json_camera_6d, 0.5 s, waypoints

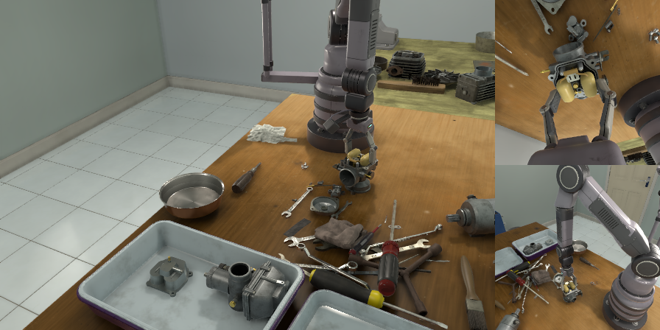R 279 -30 1085, 17 79 59, -69 -34 64, 56. Camera 628, -5 -87 -50
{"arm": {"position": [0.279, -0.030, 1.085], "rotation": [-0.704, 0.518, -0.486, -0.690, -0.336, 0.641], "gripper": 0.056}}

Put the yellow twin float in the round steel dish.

{"arm": {"position": [0.246, -0.056, 1.064], "rotation": [-0.707, 0.517, -0.483, -0.687, -0.338, 0.644], "gripper": 0.054}}
